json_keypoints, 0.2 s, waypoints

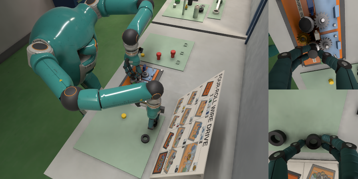R 624 -229 17, 1 1 -100, -10 99 0, 41, tips 0 -30 145, 12 29 147, -12 29 146. L 437 -31 79, -1 1 -100, 96 -29 -1, 17, tips 0 18 145, 12 -14 146, -12 -17 146. Base. Camera 768 -661 786, -31 57 -76, 91 41 -6
{"right": {"points": [623.6, -229.7, 136.9, 627.5, -259.4, 16.7, 621.1, -198.7, 17.0], "thumb": [0.0, -29.5, 145.4], "index": [11.5, 28.5, 146.6], "middle": [-11.5, 28.7, 146.4]}, "left": {"points": [437.6, -31.2, 198.9, 454.2, -35.8, 78.7, 419.1, -25.3, 79.0], "thumb": [0.0, 18.4, 145.1], "index": [11.5, -14.1, 146.4], "middle": [-11.5, -16.6, 146.3]}, "base": [0.0, 0.0, 0.000]}

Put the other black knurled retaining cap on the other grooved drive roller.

{"right": {"points": [623.7, -230.0, 136.2, 627.5, -259.8, 16.1, 621.0, -199.3, 16.3], "thumb": [0.0, -29.3, 145.3], "index": [11.5, 28.7, 146.7], "middle": [-11.5, 28.9, 146.4]}, "left": {"points": [436.3, -33.7, 198.9, 443.5, -41.1, 78.8, 427.8, -25.4, 78.9], "thumb": [0.0, 8.4, 141.8], "index": [11.5, -7.4, 144.0], "middle": [-11.5, -9.4, 144.0]}, "base": [-0.3, -0.6, -0.001]}
